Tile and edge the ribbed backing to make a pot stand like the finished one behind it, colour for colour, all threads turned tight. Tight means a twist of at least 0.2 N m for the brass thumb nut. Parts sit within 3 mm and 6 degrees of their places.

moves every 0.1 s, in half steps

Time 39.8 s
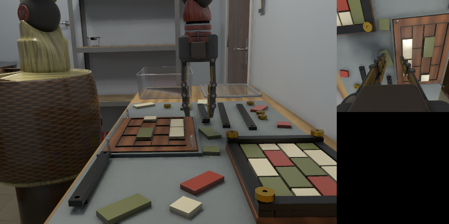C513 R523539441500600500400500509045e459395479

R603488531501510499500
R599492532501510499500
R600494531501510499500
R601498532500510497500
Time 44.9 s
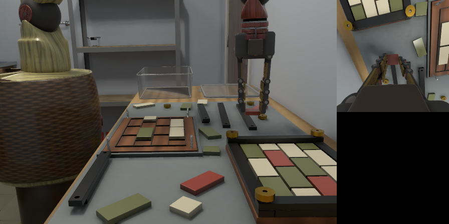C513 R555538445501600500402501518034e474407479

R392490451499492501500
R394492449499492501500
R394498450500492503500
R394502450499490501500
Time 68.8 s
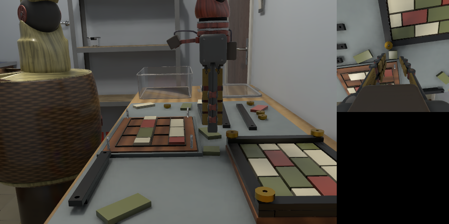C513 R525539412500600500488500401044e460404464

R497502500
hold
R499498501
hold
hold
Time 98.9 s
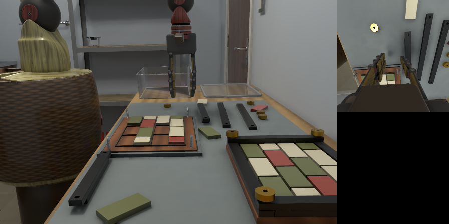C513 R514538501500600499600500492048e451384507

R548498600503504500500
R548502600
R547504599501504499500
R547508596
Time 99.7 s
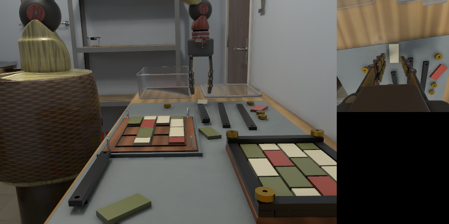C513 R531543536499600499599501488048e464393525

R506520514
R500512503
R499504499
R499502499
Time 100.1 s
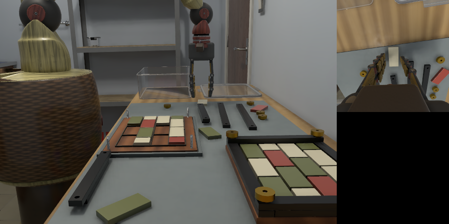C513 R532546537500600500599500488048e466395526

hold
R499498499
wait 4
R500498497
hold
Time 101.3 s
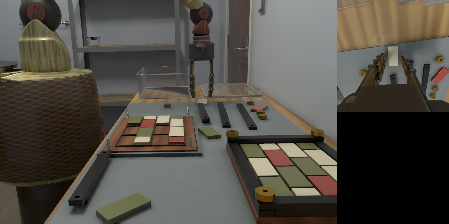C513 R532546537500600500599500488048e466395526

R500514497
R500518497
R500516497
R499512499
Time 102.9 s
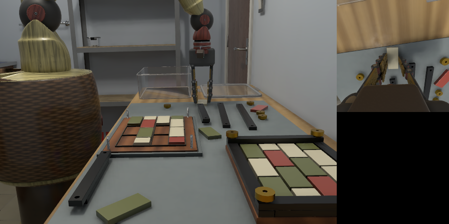C513 R532551537500600500599500487035e469398526

hold
hold
hold
hold
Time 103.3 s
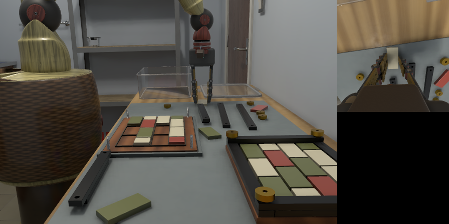C513 R532551537500600500599500487035e469398526

R494480495
R490460485500498500500
R475448460
R457452435500498500500
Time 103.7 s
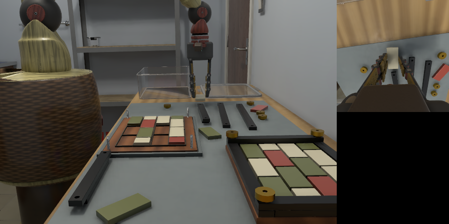C513 R529544531500600500599500488035e465394524

R445460415500498500500
R440470406500496500500
R439480401
R439484401499498501500
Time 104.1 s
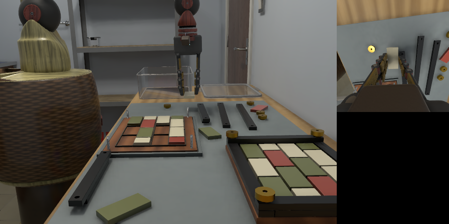C513 R517539513501600501599499490035e454386515

R439486404497498503500
R438488403496496502500
R436492402497496500500
R436494402
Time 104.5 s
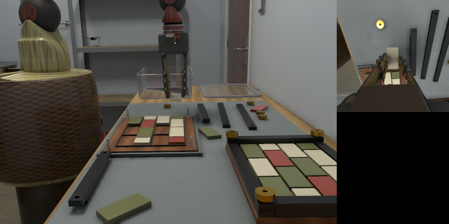C513 R505537493501600501600499492035e446382506

R436496402499498501500
R438498403
R438500403497496503500
R438500403
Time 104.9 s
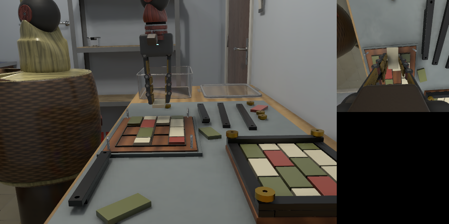C513 R494537476500600501600500494035e440381497

R438502403497496500500
R436506404
R438514409497498500500
R442518415497498503500
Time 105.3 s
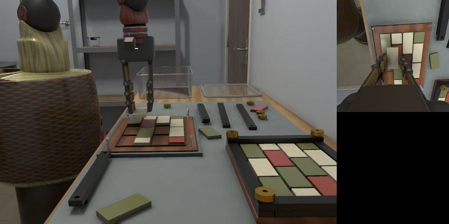C513 R482539456501600501600499496035e435381488

R457522438497498503500
R476524461
R490520485
R496512496
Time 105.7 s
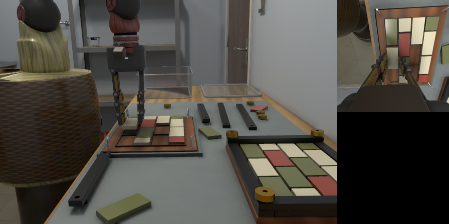C513 R476544447500600501600500497035e436384482

hold
R499500501
hold
hold
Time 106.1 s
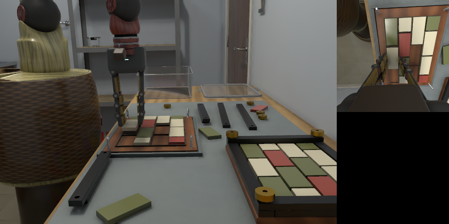C513 R476545447500600500600500497035e436385481

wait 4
R497496503
hold
hold
hold
R496502502
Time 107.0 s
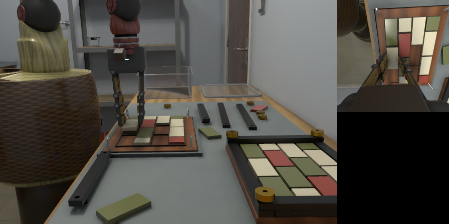C513 R476545447500600500600500497035e436385481

R496508502
R496508502
R499506501
hold
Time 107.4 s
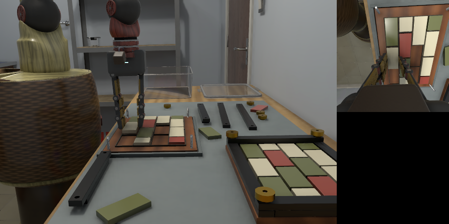C513 R476547447500600500600500497035e437386480

hold
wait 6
R497496500500500500510
R497496500500500500509
hold
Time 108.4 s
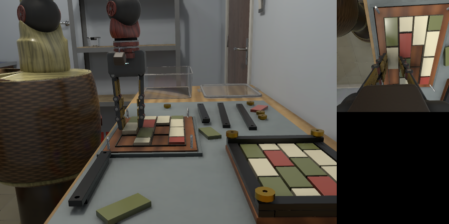C513 R476547447500600500600500497035e438386480

hold
hold
hold
hold
hold
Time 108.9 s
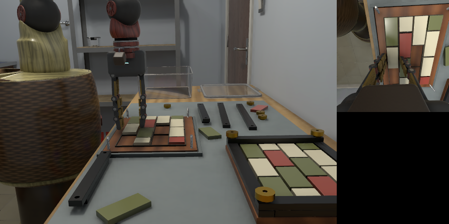C513 R476547447500600500600500497044e438386480

R498480496499502499504
R500466486499506499500
R501460455500514500500
R503468423500522500500
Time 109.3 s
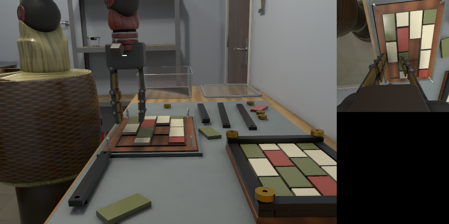C513 R476541441500600500599500490046e435384481

R508474398500526500500
R507482394500526500500
R507486391500528500500
R505490392500528500500
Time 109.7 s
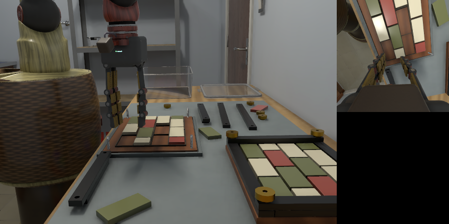C513 R479539419500600501596500471048e435387471

R507490391497528500500
R507492394497526500500
R507496394497526500500
R507498391499528499500
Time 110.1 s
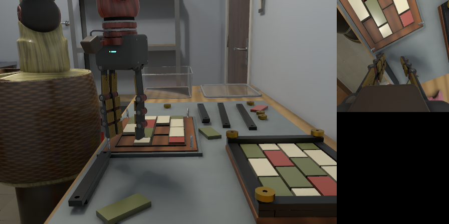C513 R481538397500600501588501453048e437394459

R507500391499528499500
R507502391497528500500
R507504394497528500500
R508506395497528500500
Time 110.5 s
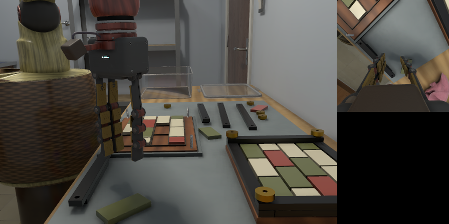C513 R483539374500600501577501436048e439403446

R507512399499526499500
R504518408499524499500
R502522433499518499500
R500522462497512500500
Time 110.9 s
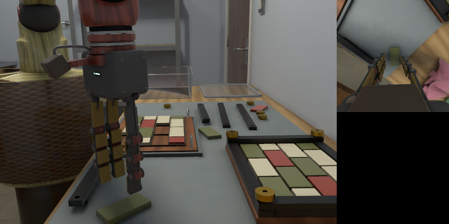C513 R484543358500600501567501426048e441416435

R501516487
R500508500
R500502503
R499500501
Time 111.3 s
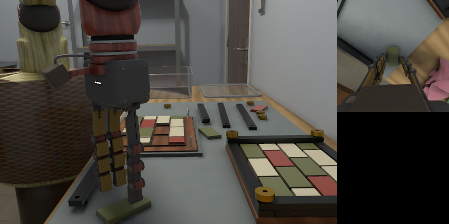C513 R484546356500600500566500424048e442418433

hold
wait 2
R497496503
hold
hold
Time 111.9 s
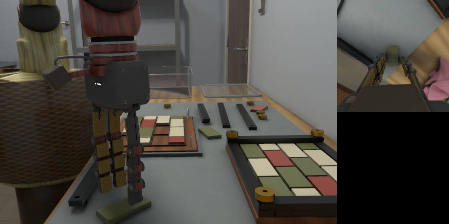C513 R484546356500600500566500425048e442418433

R496504502
R496512502
R496518502
R497516500
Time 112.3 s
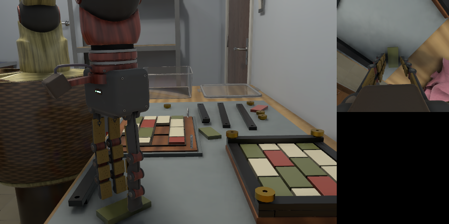C513 R484550356500600500566500425048e442420432

R497512500
R499506501
R499500501
R497498503
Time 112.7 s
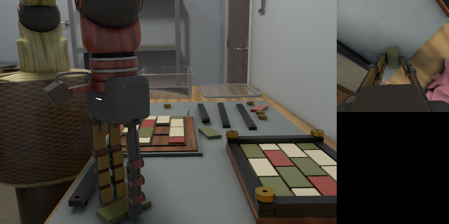C513 R484551356500600500566500425048e443421432

R497496503500500500474
hold
R497496500
hold
hold
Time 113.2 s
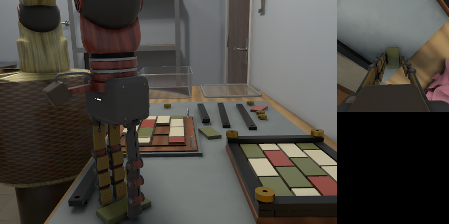C513 R484552356500600500566500425044e443421432

R499496501
hold
hold
hold
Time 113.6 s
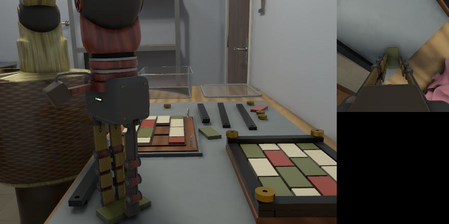C513 R484551356500600500566500425035e443421432

hold
hold
hold
R499478507499498499500
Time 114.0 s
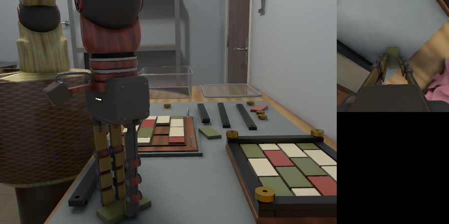C513 R484551356500600500566500425035e443421432

R499460516499494499500
R504446542500486500500
R507450575501478501500
R510458597500474500500
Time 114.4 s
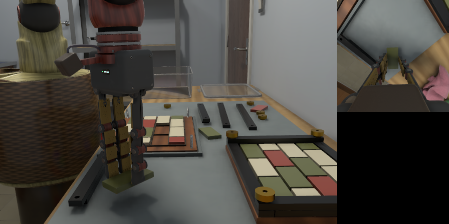C513 R485542366500600499574500433035e442412439

R512466607500474500500
R512476610503474500500
R513482609503472500500
R512488610503472500500
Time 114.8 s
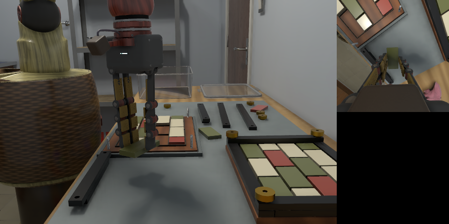C513 R488538388500600499585499448035e442400452

R513490611501472501500
R515492613501472501500
R515494613503472500500
R512496613503472500500
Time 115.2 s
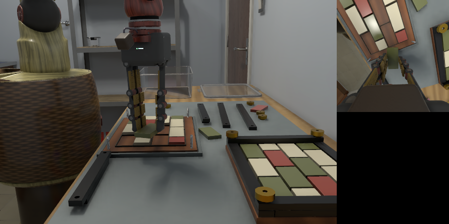C513 R491537411500600499594500466035e442393464

R513498611501472499500
R513502611501472499500
R513506611503474500500
R513512606503474500500
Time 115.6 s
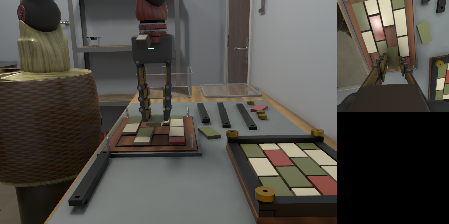C513 R494539434500600500599500485035e443388476

R511518596501476499500
R509522569501482499500
R503524541501488501500
R501518517
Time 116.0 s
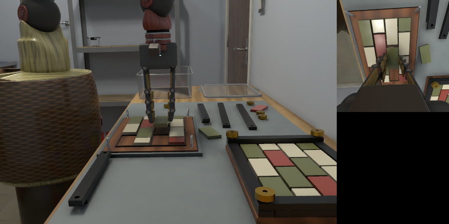C513 R496544446499600500600501497035e446389481

R499512504501498499500
R499504501
hold
hold
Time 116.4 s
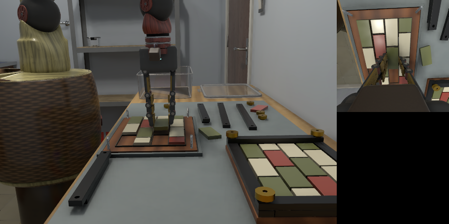C513 R496545447500600500600500497035e447390481

hold
hold
R497502500
R497506500
R497508500
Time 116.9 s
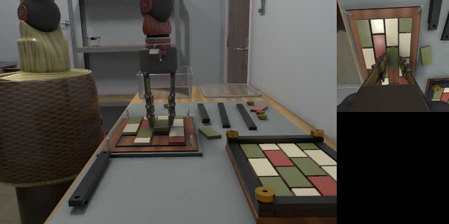C513 R496546447500600500600500497035e447390480

R499504501
hold
hold
hold
